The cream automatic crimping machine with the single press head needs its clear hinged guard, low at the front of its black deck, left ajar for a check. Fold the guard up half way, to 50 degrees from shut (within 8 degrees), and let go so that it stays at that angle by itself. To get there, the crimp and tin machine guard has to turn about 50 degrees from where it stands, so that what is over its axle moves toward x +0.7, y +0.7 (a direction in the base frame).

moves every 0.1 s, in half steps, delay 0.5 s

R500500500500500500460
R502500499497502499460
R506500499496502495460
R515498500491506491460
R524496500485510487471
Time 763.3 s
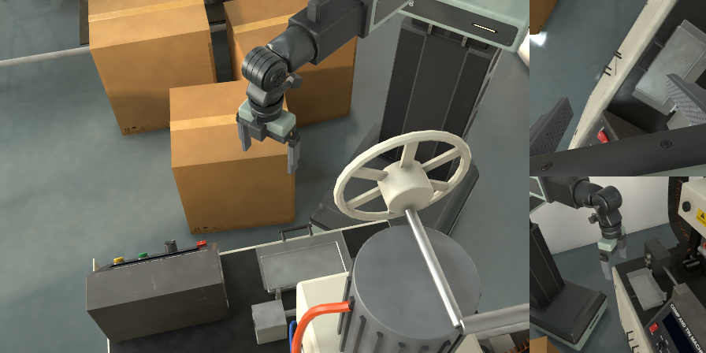C553 R495741439500600500584500446110e512673457

R530492499479514483500
R530488499477516478500
R531484497476516476500
R529478496474516477500
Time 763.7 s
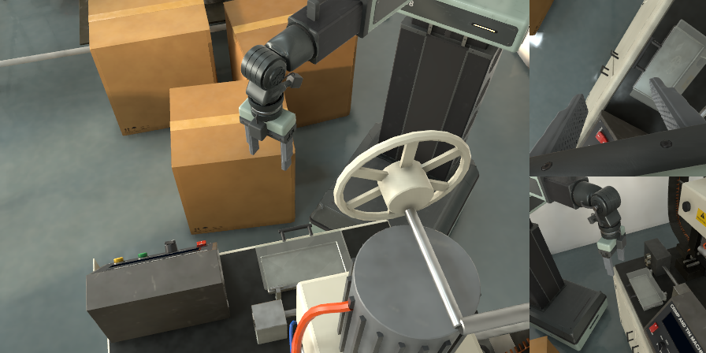C553 R496740439503600496583495444065e512673459

R526474495475516478500
R523470496475516478500
R520466495477516478500
R516462497476516476500
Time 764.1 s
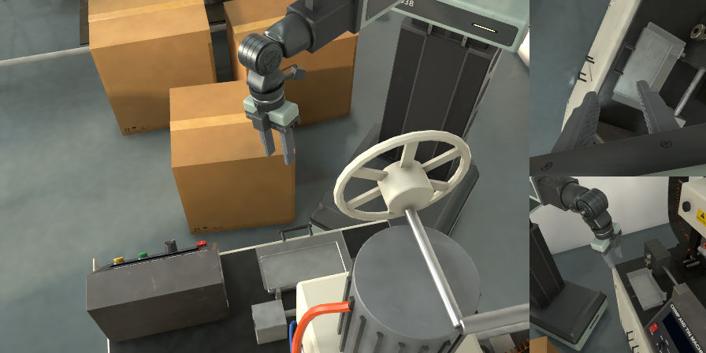C553 R503738438518596478573472437045e511673469

R513458499474516477500
R511454500475516478500
R507450501475516478500
R503448501475516478500
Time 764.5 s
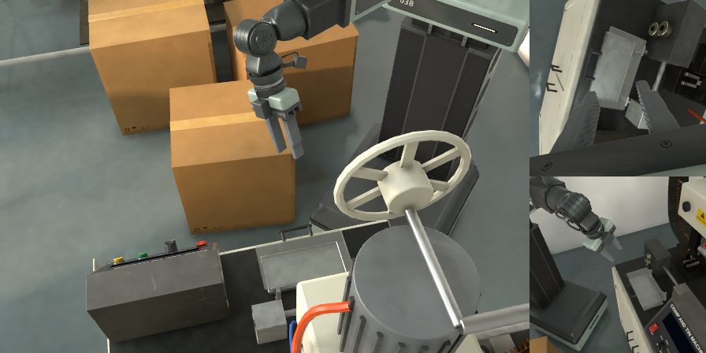C553 R508732437527588461561453436045e509673479

R499444503476516476500
R496442506476516476500
R491440509475516478500
R487436510475518478500
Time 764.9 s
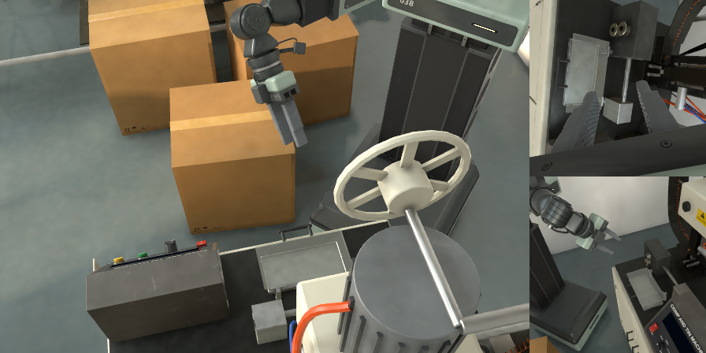C553 R510723437535574443544433440045e508673489

R485440511478516479500
R487448510481512482500
R489462509485508487500
R492474506490506492500
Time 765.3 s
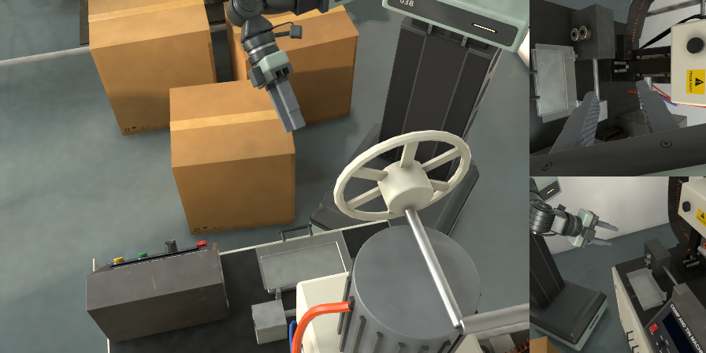C553 R509712439538557427526418449045e506673499

R495484502
hold
R500498500
hold
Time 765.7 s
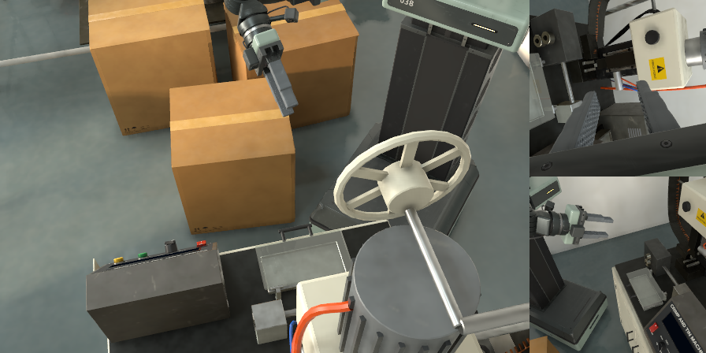C553 R506702441537542417511409459045e505673507

hold
R500502500
R500506500e502508499
R500514500e500516500
R500522500e500524500
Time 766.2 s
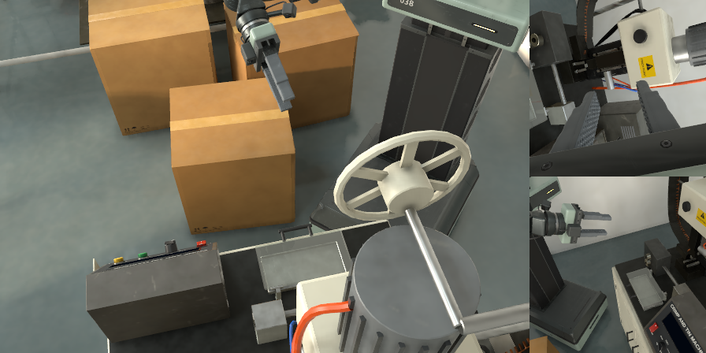C553 R506700441536539415509408461045e504673508

R500530500e500532500
R500536500e500538500
R500544500e502542499
R500550500e502544499
R500556500e503546497
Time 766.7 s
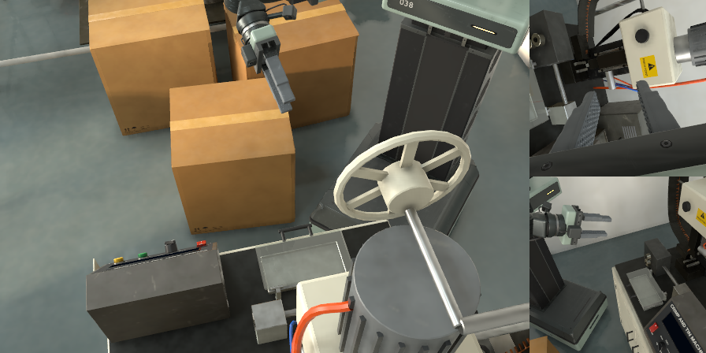C553 R505702441536539415509408461045e504676508

R500556500e501546497
R500552500e502546499
R500552500e502546499
R500552500e502546499
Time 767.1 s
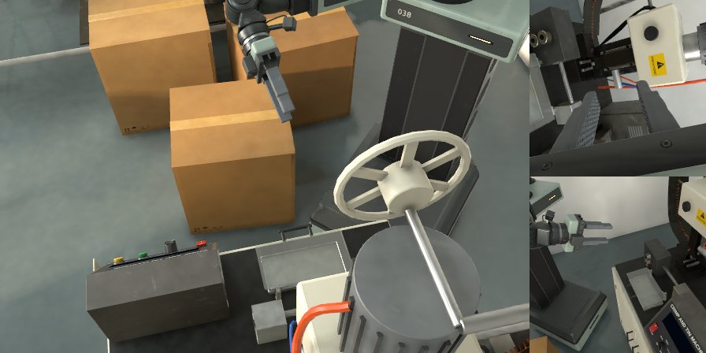C553 R506711441536540416509408461045e504685508

R500552500e502546499
R500550500e502546499
R500550500e502546499
R500550500e502546499
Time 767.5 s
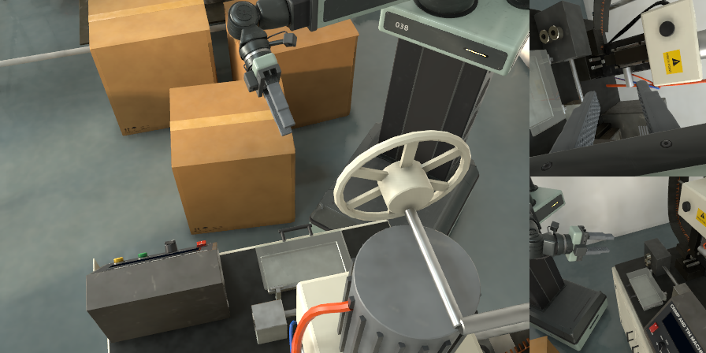C553 R506722441536541416509409460045e505695508

R500550500e502546499
R500550500e502546499
R500552500e502546499
R500552500e502546499
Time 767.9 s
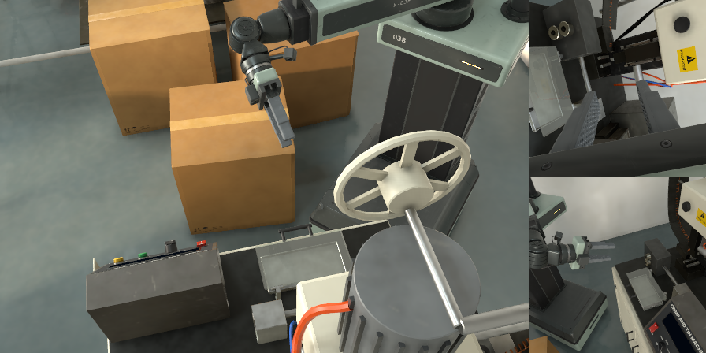C553 R506733441536541416509409460045e505705508

R500552500e502546499
R500550500e501546502
R500550500e501546502
R500550500e501546502
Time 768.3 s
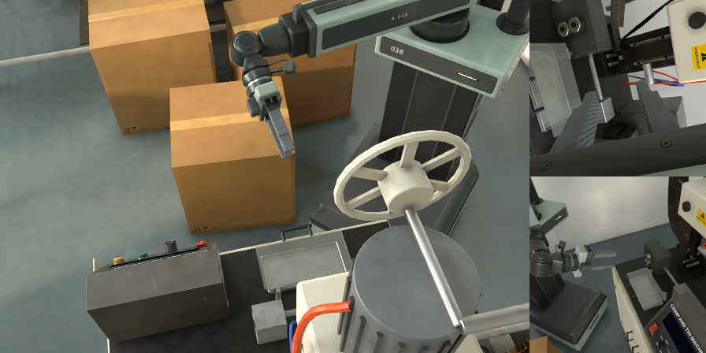C553 R506742441536541416509409460045e505715508

R500550500e501546502
R500552500e502546499
R500552500e502546499
R500550500e502546499
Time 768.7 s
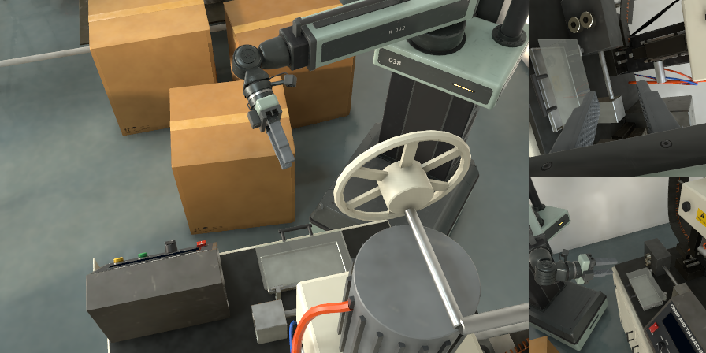C553 R506752441536541416509409460045e505725508

R500550500e501546502
R500552500e502546499
R500552500e502546499
R500552500e502546499
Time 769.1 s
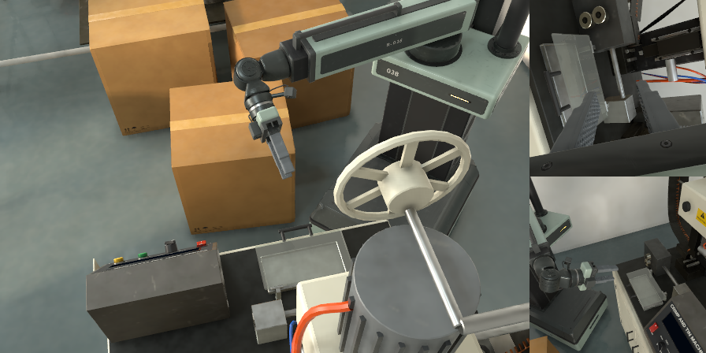C553 R506762441536541416509409460045e505735508

R500550500e501546502
R500550500e501546502
R500550500e501546502
R500548500e501546502
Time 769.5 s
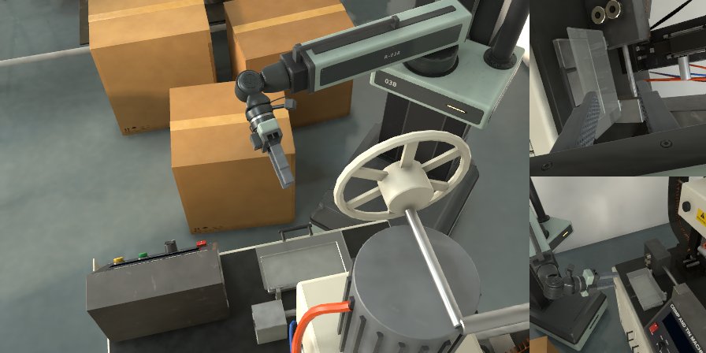C553 R506773441536541416509409460045e505745508

R500542500e501546502
R500534500e500542504
R500524500e501530502
R500516500e501518502
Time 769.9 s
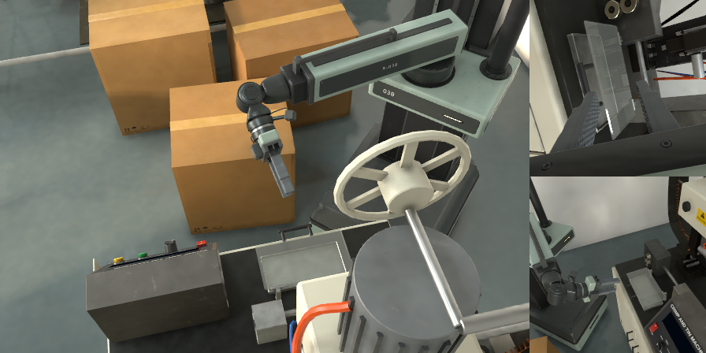C553 R506782441536541416509409460045e505755508

R500508500e501510502
Re501504502
hold
hold
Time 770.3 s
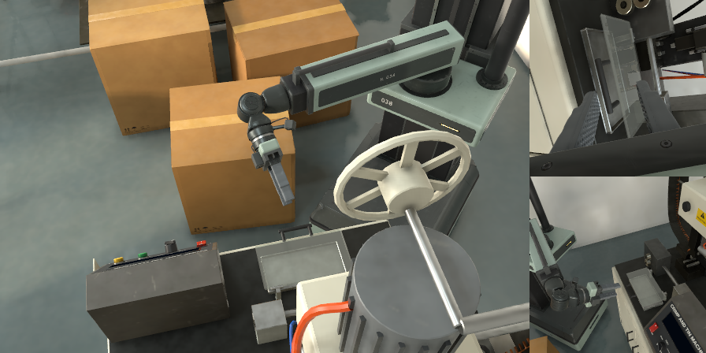C553 R506789441536539415509408461045e504763508

R503508492503500501487
R506516480507502501500
R509526467512502501500
R510534460514500502500
R514536458517500503500
R514532463515502504500
